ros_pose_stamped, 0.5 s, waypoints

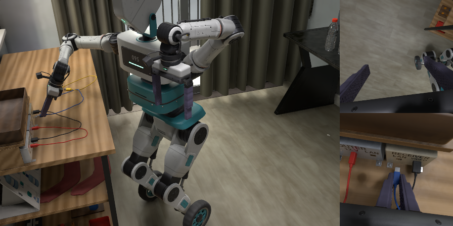R 468 -374 53, 43 -25 -87, -50 -87 0, 14. L 368 451 361, 0 0 -100, 0 -100 0, 128. Base. Camera 1106 1209 991, -59 -62 -52, -71 71 -4
right_pose: {position: {x: 0.4684, y: -0.3742, z: 0.0535}, orientation: {x: 0.934, y: -0.248, z: 0.247, w: 0.068}}
right_gripper: {position: 0.0139}
left_pose: {position: {x: 0.3685, y: 0.4513, z: 0.3607}, orientation: {x: -1.000, y: 0.000, z: -0.001, w: 0.001}}
left_gripper: {position: 0.1280}
base: {forward: 0.0000, left: 0.0000, turn_left: 0.000}

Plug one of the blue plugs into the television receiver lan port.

right_pose: {position: {x: 0.4805, y: -0.3819, z: 0.0532}, orientation: {x: 0.933, y: -0.248, z: 0.251, w: 0.065}}
right_gripper: {position: 0.0000}
left_pose: {position: {x: 0.3683, y: 0.4514, z: 0.3607}, orientation: {x: -1.000, y: 0.000, z: 0.000, w: 0.000}}
